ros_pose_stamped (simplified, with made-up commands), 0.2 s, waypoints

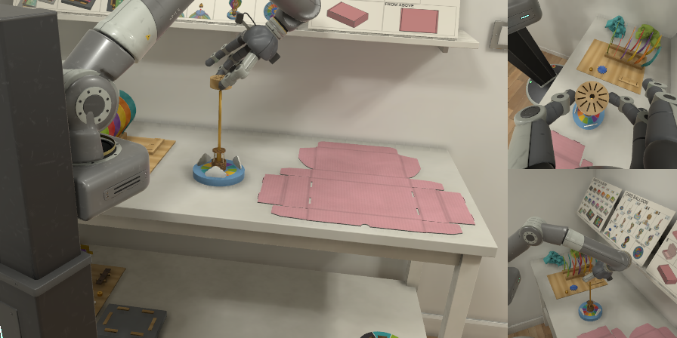R 592 27 292, -47 55 -69, 74 67 3, 55, tips 0 -41 176, 30 95 176, 0 37 178, -30 98 175. Base. Camera -609 -752 666, 80 45 -41, 51 -86 5
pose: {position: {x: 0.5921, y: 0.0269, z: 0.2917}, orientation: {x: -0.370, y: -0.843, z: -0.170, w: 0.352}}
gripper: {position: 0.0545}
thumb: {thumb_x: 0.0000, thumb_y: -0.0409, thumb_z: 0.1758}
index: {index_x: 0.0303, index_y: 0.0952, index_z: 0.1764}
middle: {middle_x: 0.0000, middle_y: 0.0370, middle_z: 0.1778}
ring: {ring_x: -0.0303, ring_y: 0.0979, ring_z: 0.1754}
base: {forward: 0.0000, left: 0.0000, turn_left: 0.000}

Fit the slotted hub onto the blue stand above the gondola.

pose: {position: {x: 0.5923, y: 0.0270, z: 0.2857}, orientation: {x: -0.370, y: -0.843, z: -0.171, w: 0.351}}
gripper: {position: 0.0390}
thumb: {thumb_x: 0.0000, thumb_y: -0.0338, thumb_z: 0.1748}
middle: {middle_x: 0.0000, middle_y: 0.0269, middle_z: 0.1758}
ring: {ring_x: -0.0303, ring_y: 0.0976, ring_z: 0.1755}
base: {forward: -0.0001, left: 0.0000, turn_left: 0.000}
